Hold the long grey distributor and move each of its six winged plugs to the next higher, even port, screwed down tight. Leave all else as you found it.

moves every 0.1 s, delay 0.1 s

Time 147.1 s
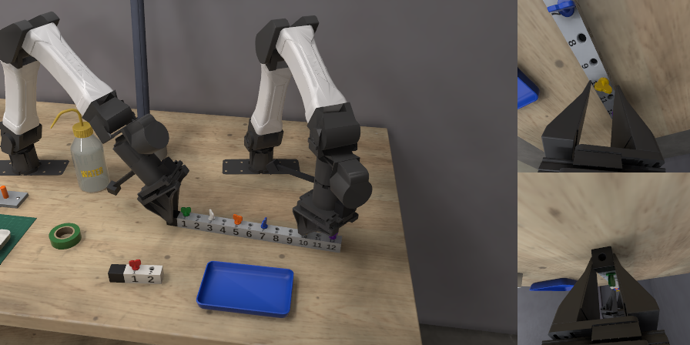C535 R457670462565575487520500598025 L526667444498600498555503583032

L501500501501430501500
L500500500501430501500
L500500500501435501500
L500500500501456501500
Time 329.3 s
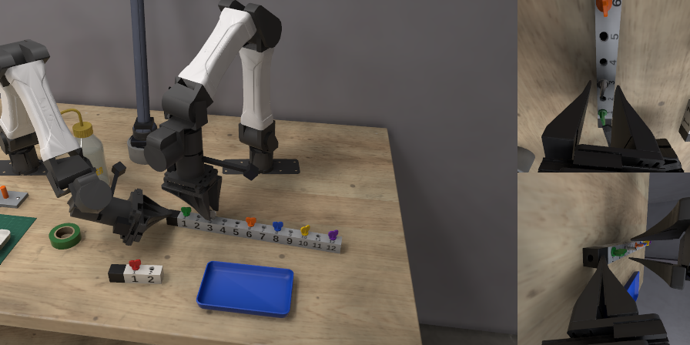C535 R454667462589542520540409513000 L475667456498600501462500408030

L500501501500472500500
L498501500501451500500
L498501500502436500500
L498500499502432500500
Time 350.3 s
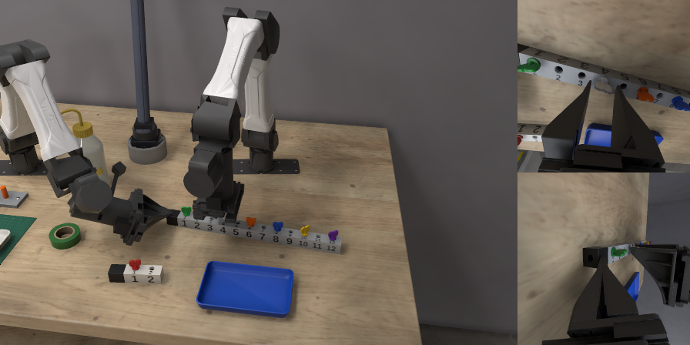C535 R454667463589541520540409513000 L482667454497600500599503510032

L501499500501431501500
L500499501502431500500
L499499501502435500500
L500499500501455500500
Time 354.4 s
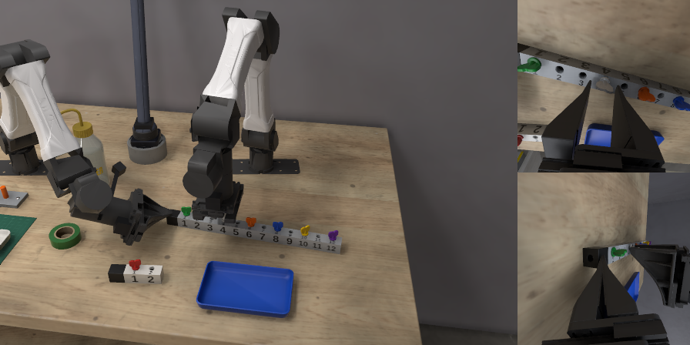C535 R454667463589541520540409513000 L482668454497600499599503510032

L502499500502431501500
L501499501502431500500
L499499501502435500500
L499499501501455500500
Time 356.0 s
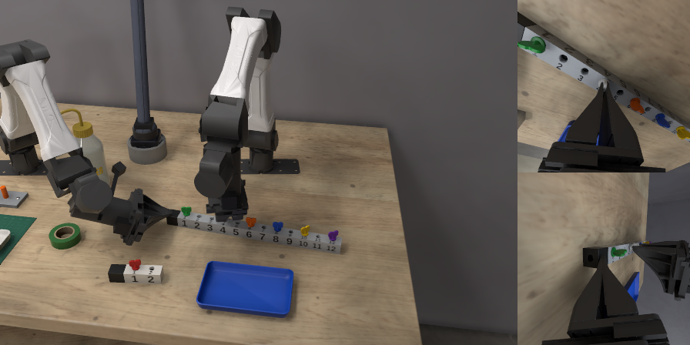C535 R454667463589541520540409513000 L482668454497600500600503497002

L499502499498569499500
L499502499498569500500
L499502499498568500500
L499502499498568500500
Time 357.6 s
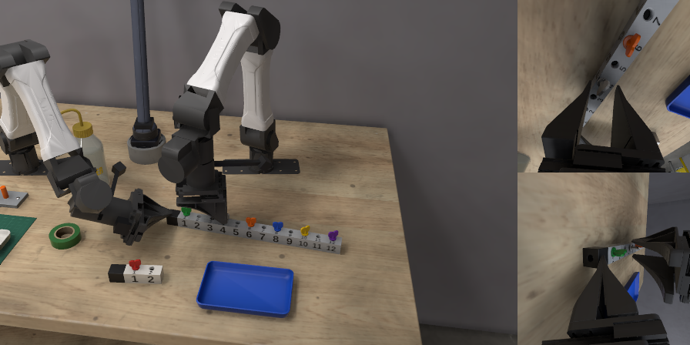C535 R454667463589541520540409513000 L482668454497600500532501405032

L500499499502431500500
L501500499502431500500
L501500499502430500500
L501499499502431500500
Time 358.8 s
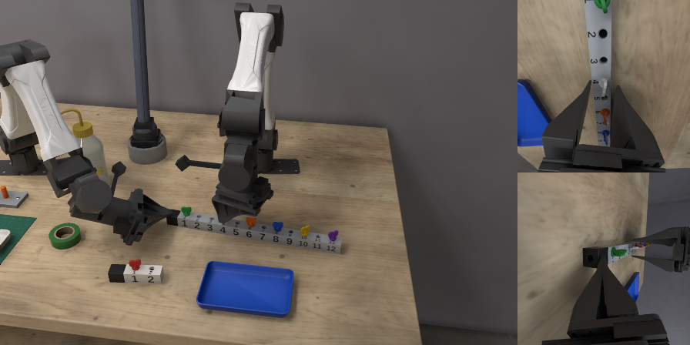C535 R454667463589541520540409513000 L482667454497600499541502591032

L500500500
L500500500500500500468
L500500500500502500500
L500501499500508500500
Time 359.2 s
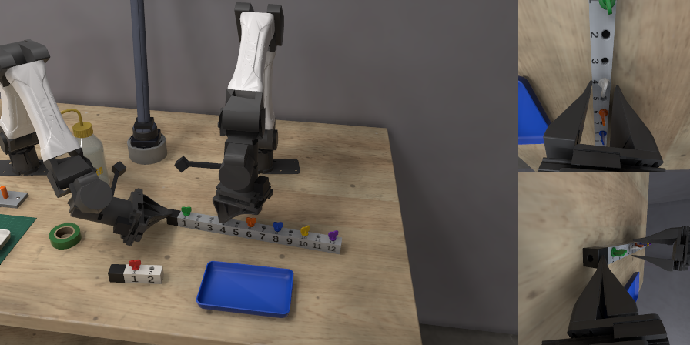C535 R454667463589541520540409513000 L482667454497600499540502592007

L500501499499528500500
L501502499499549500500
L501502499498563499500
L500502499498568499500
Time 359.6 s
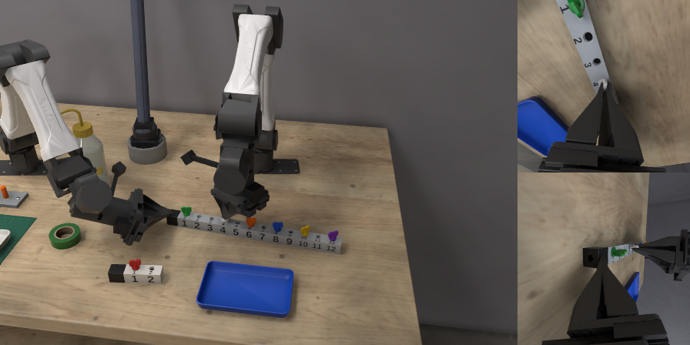C535 R454667463589541520540409513000 L482668454497600500580503560002

L499502499498569499500
L499502499498568499500
L499502499498569500500
L499501499498569500500
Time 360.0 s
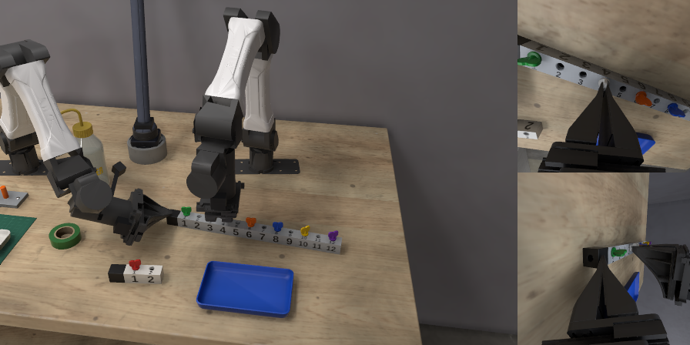C535 R454667463589541520540409513000 L482668454497600500597503475002

L499502500498568500500
L499502500497568500500
L499502500497569500500
L500502500498569500500
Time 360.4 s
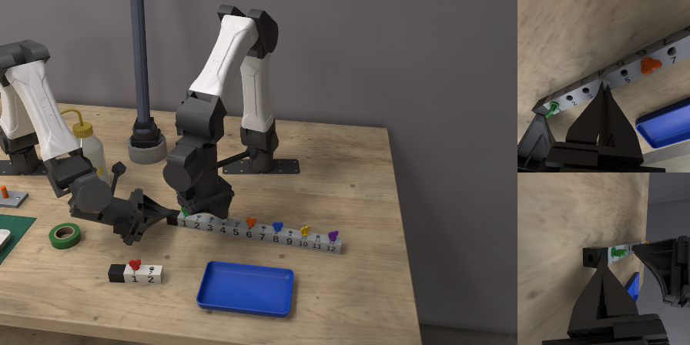C535 R454667463589541520540409513000 L482668455497600500542501409002

L500502499498568500500
L501502499498564500500
L501502499498544500500
L500502499499522500500
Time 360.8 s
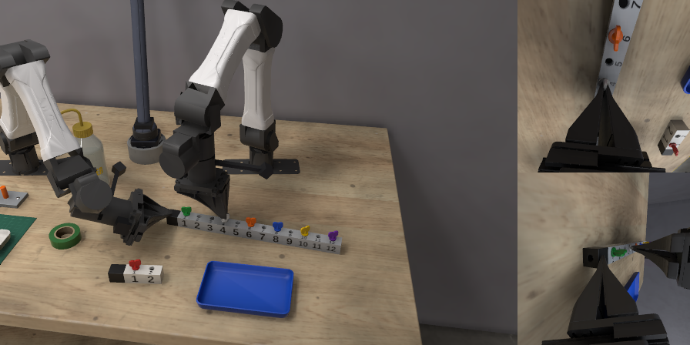C535 R454667463589541520540409513000 L482668455497600501465500406002

hold
hold
L500501498500475500530
L499500498501450500500
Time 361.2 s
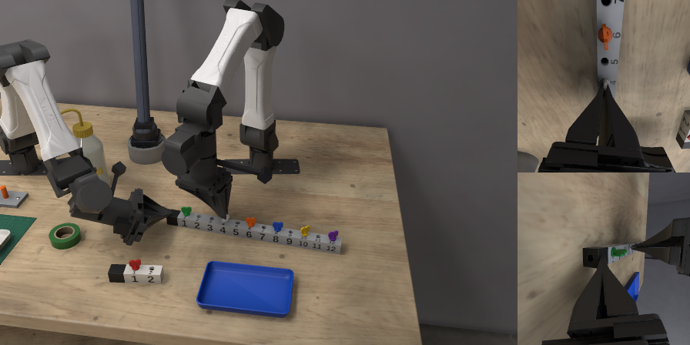C535 R454667463589541520540409513000 L482668455497600501462500407003

L499500497501434500500
L499499497501431500500
L500500498501431500500
L500500498501431500500
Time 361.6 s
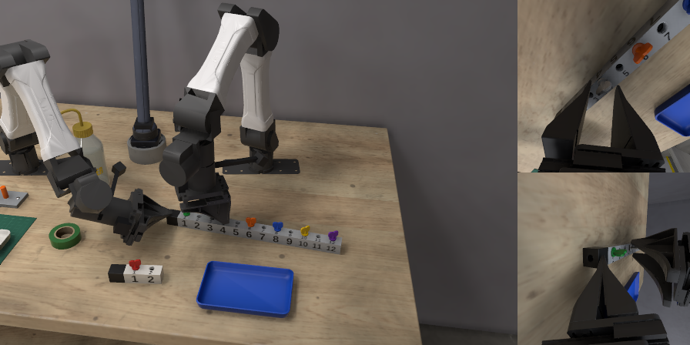C535 R454667463589541520540409513000 L482668454497600500552502415032

L501500499502431500500
L501499498502431500500
L501499499502430500500
L501499499502431500500
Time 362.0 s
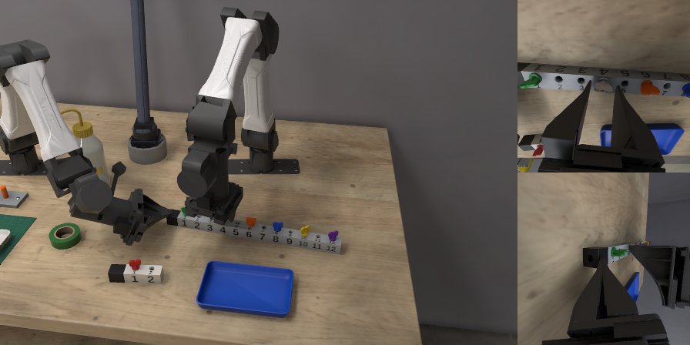C535 R454667463589541520540409513000 L482668454497600499599503488032

L502499500502431500500
L502499500502430500500
L500499501502431500500
L500499501501435500500
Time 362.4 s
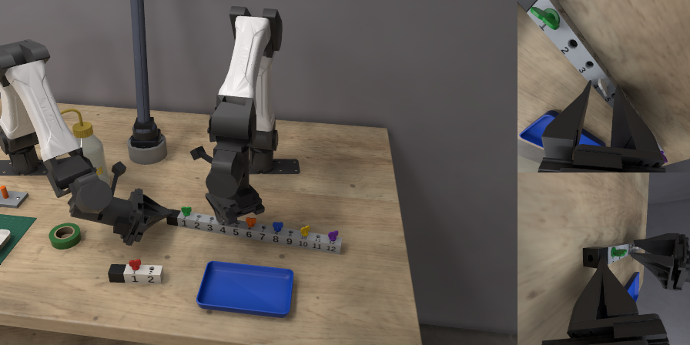C535 R454667463589541520539409513000 L482668454497600500579503561032

L500499500501456500500
L500499500500479500500
hold
hold
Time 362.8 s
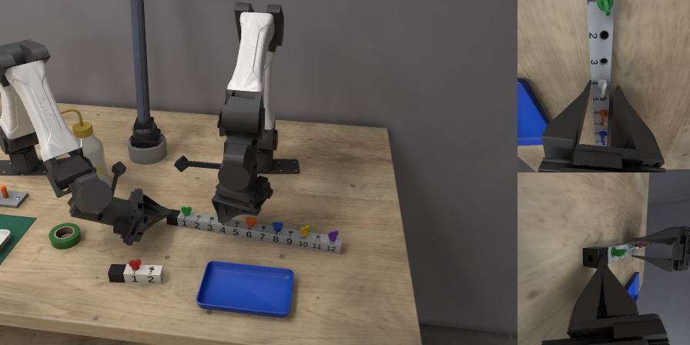C535 R454667463589541520540409513000 L482667454497600499539502592032

L500500500500502500468
L500501500500507500500
L501501499499528500500
L501501498499549500500
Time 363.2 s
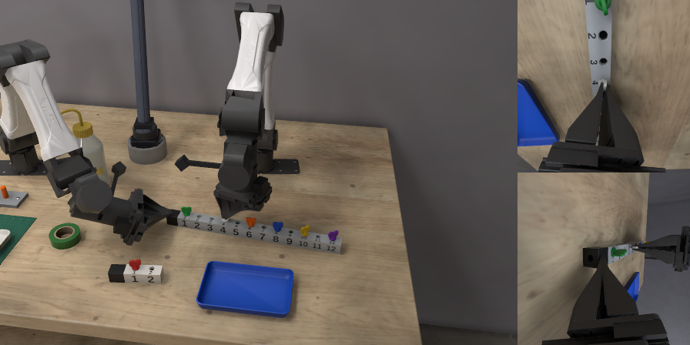C535 R454667463589541520540409513000 L482667454497600499551502586003

L501502498498563499500
L501502498497568499500
L500502498497569499500
L500502498498569499500
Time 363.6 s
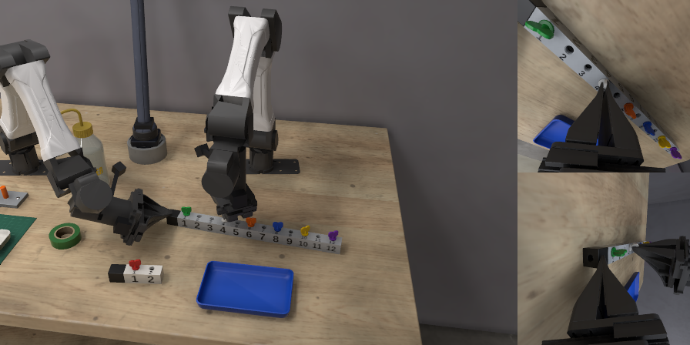C535 R454667463589541520540409513000 L482668454496600500595503530002

L499502498498568499500
L499502498497568500500
L499502499497568500500
L499502499497569500500
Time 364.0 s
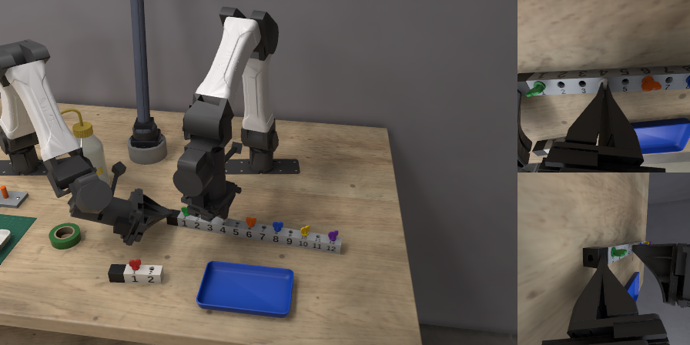C535 R454667463589541520540409513000 L482668455497600500577502436002

L499502500498568500500
L499502500498568500500
L500502500498568500500
L500502499498565501500
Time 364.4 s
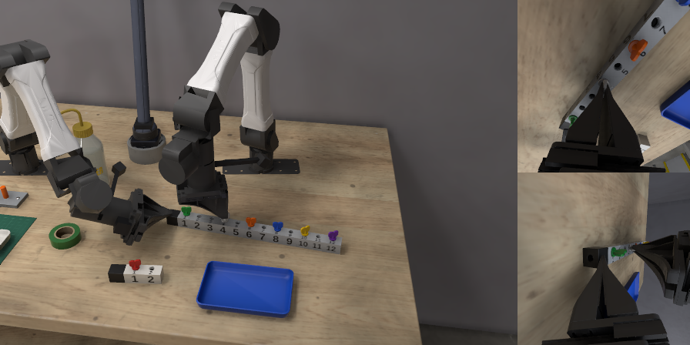C535 R454667463589541520540409513000 L482668455497600500499500400002

L500502499499545500500
L500502499499521500500
hold
hold
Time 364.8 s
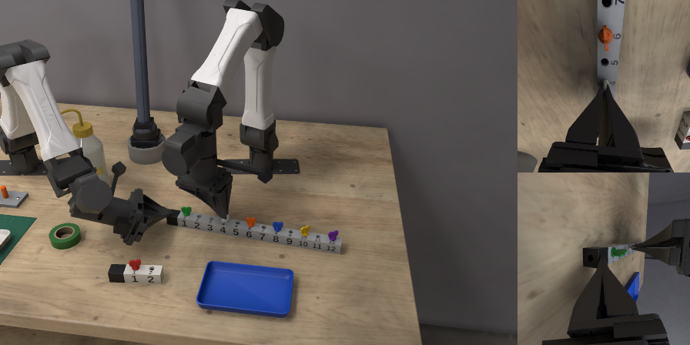C535 R454667463589541520540409513000 L482668455497600501461499408002

L499501499500476500530
L498500499501451500500
L498499498501435500500
L499499498501431500500
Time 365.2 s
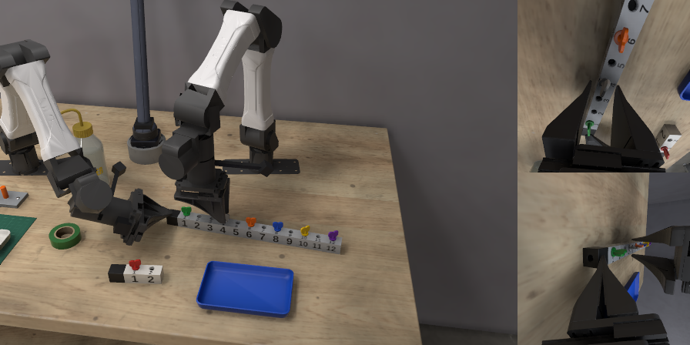C535 R454667463589541520540409513000 L482668455497600500509501400032

L499500498502430500500
L500500498502431500500
L501499498502430500500
L501499499502430500500
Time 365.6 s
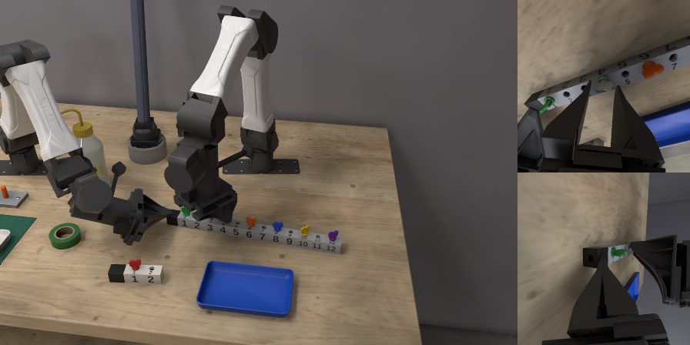C535 R454667463589541520539409513000 L482668454497600500584502446032

L501499499502431500500
L501499499502431500500
L501499500502432501500
L501499501502431501500
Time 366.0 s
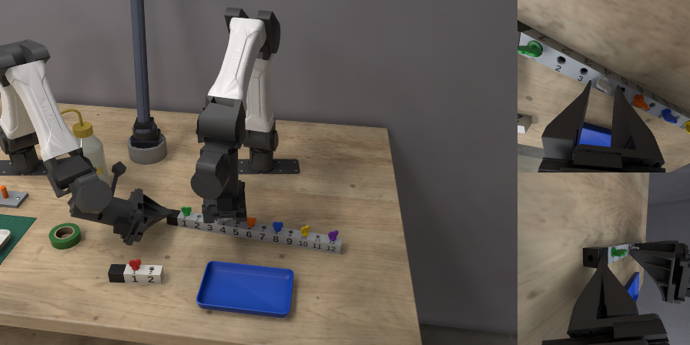C535 R454667463589541520539409513000 L482668454497600499595503532032

L500499502502431500500
L499499502502435500500
L499500501501456500500
L500500500500479500500
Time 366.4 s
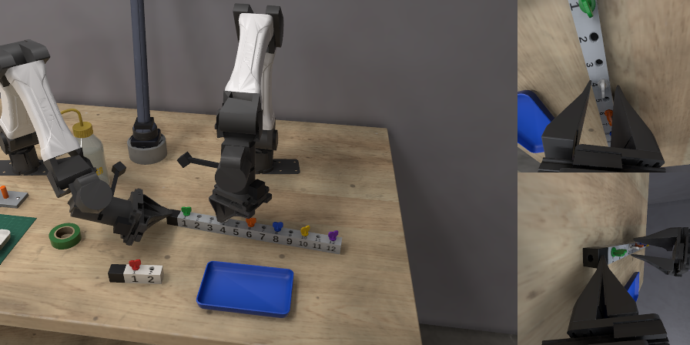C535 R454667463589541520539409513000 L482667454497600500548502588032

hold
hold
L500500499500502500468
L500501499500507500500
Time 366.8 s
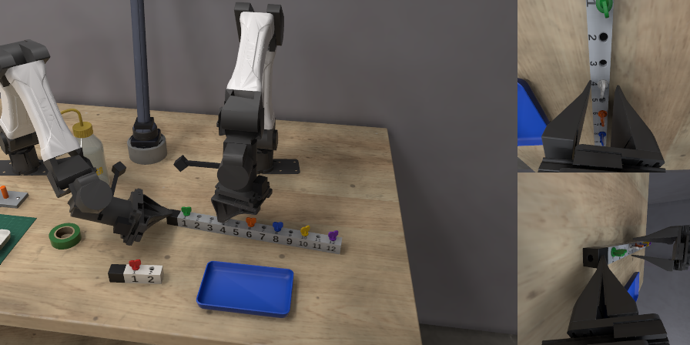C535 R454667463589541520539409513000 L482667454497600499540502592030

L501501499499527500500
L502502499498548500500
L502503499498562499500
L502503499498566499500
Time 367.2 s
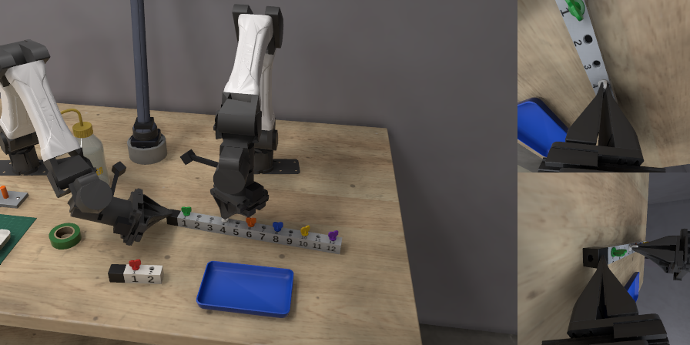C535 R454667463589541520539409513000 L482668454496600500580503561002

L501503499498568499500
L501503499497568499500
L501503498497567499500
L500503498497567499500
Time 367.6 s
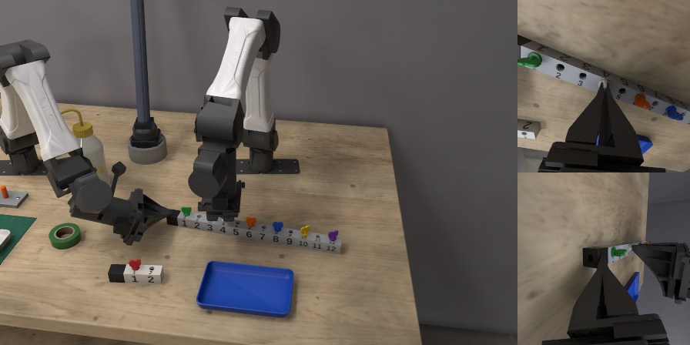C535 R454667463589541520540409513000 L482668455497600500599503489002

L500503499498568499500
L499503499498567500500
L499503499498567500500
L499503499498567500500
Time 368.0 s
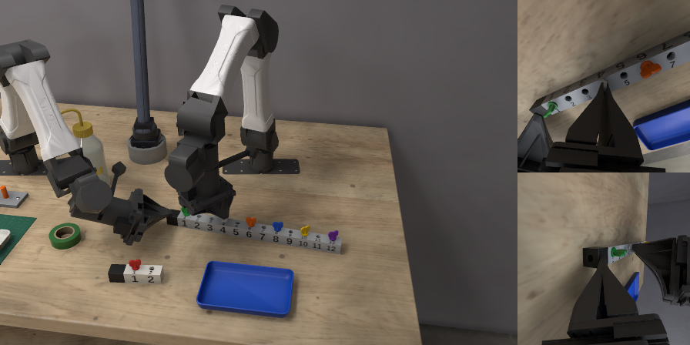C535 R454667463589541520540409513000 L482668455497600500546501411002

L500503499498567500500
L500503499498564501500
L500503499499552501500
L500503499499537500500
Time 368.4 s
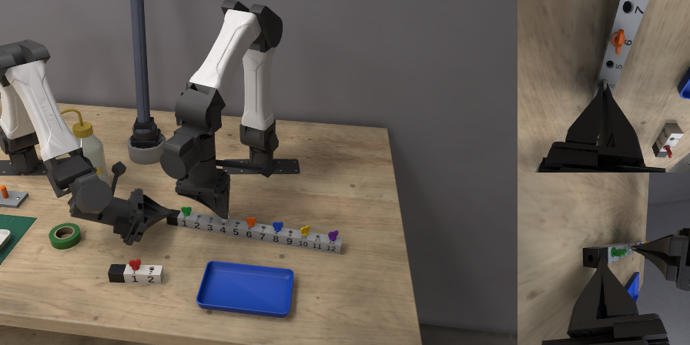C535 R454667463589541520540409513000 L482668455497600500475499403002

L500503499499520500500
hold
hold
L500500500500500500500
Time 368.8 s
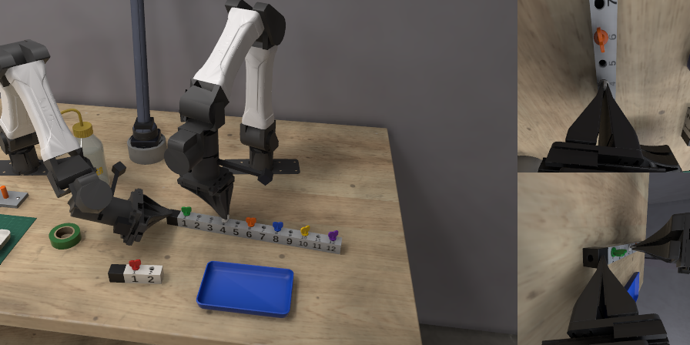C535 R454667463589541520540409513000 L482668455497600500455498411002

hold
hold
hold
L500501500500502500530
hold
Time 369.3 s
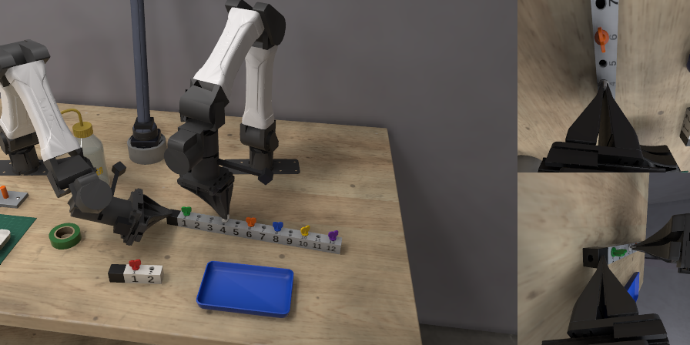C535 R454667463589541520539409513000 L482668455497600499456498410002

hold
hold
L500499500
L501494499501499500500
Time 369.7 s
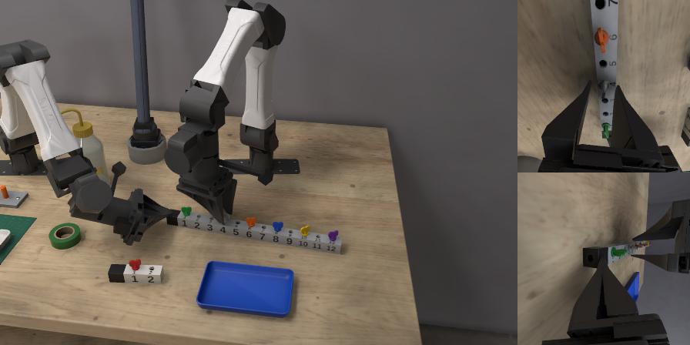C535 R454667463589541520539409513000 L482668455497600499455498411032

L501487499501494500500
L495483500502489502500
L487484503503486506500
L478488506504485508500
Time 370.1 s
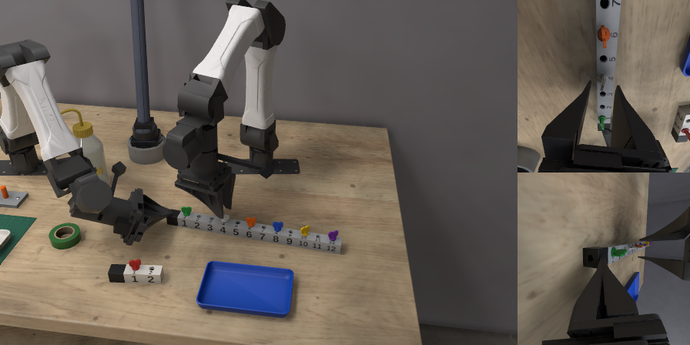C535 R454667463589541520539409513000 L481663455494600501465499406032

L469493508504485509500
L464497510503485510500
L462500511503484510500
L467504509503484510500
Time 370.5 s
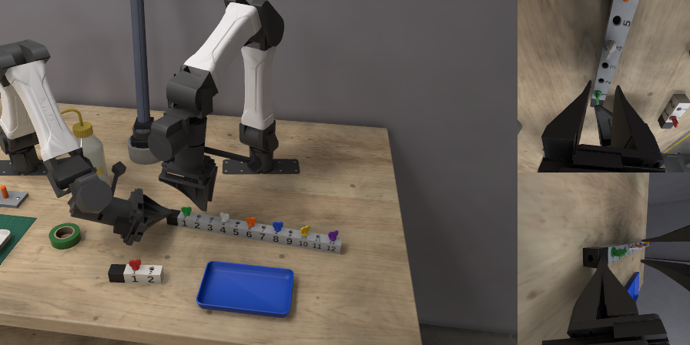C535 R454667463589541520539409513000 L468661458481598503485500401032

L474509506502485510500
L484514504501487507500
L493518502500490504500
L498514500500494501500
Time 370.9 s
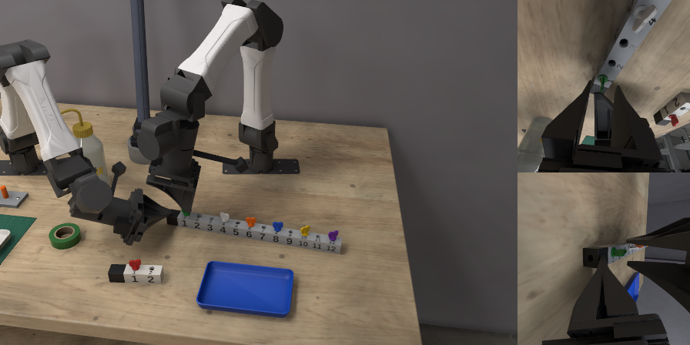C535 R454667463589541520539409513000 L462666460472596500502501400032

hold
hold
hold
L500501500500499500467
hold
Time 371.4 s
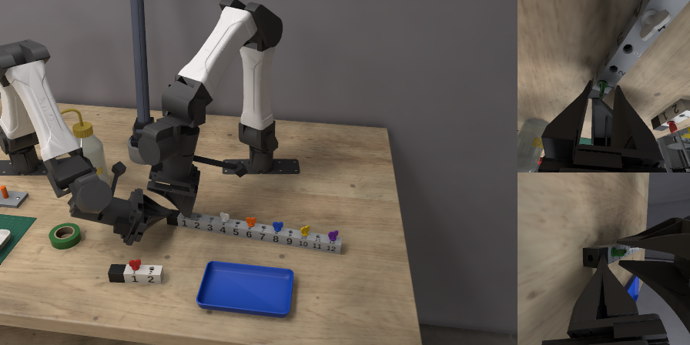C535 R454667463589541520539409513000 L461668460472596500504501400032

hold
hold
L500500499500492500500
L499500500500471500500
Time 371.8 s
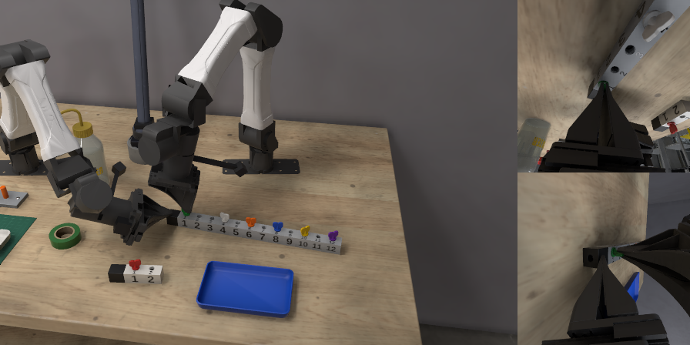C535 R454667463589541520539409513000 L461668460471596500505501400002

L497500500501452500500
L498500500501440500500
L498500500501437500500
L498501500501436500500
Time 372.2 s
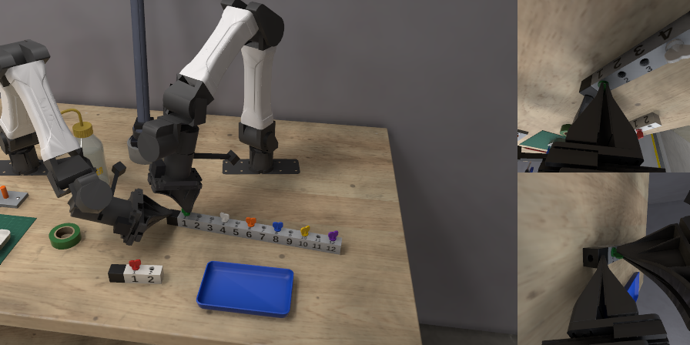C535 R454667463589541520539409513000 L461668460477596485560502420002

L498501499501437500500
L498501499501437500500
L499501499502436500500
L499501499502436500500
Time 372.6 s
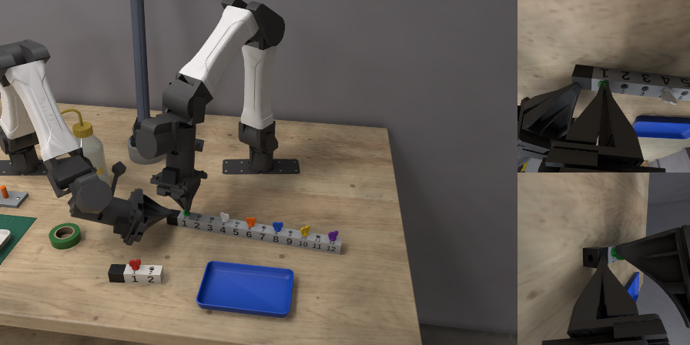C535 R454667463589541520539409513000 L461668461495597475599503490002

L499501499501437499500
L499501499501437499500
L499502499501445499500
L499502499501466499500
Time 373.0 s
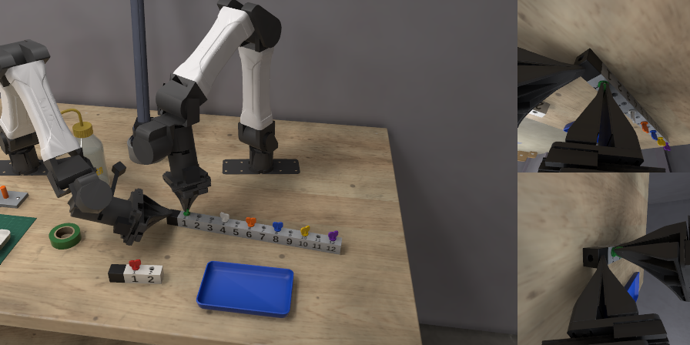C535 R454667463589541520539409513000 L460668460514597481576502565002

L500501499500486500500
hold
hold
L500501499499524500530
